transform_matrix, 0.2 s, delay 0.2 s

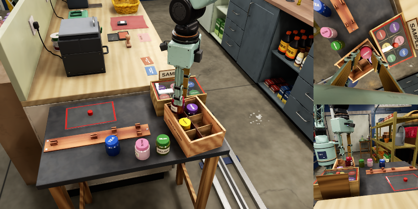R 714 478 157, 0 -1 -100, 80 -59 1, 47. Base. Camera 7 737 740, 75 -17 -64, -22 -98 0
matrix: 0.594 0.804 0.000 0.714 0.804 -0.594 -0.008 0.478 -0.006 0.005 -1.000 0.157; gripper: 0.047
base: 0.000 0.000 0.000

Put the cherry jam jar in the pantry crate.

matrix: 0.595 0.804 0.005 0.713 0.804 -0.595 -0.005 0.478 -0.001 0.007 -1.000 0.106; gripper: 0.039
